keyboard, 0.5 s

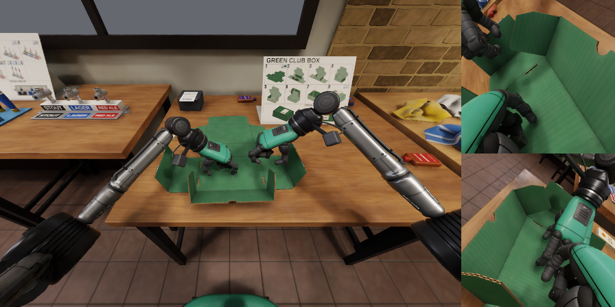R 113 360 318, -3 100 -4, -100 -3 5, 26, tips 16 18 106, 16 75 108, 6 43 74, -10 40 66, -22 39 60. L -34 427 334, 1 100 2, -100 1 -5, 43, tips 14 -8 119, 15 -89 121, 6 -44 75, -10 -40 66, -22 -39 60. Base. Head 0 32. Camera 440, 0 70 71, 100 0 0

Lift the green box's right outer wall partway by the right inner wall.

R> d42 r14 w10 i7 j7 L> x16 thumb -1 -1 0 index 0 2 -1
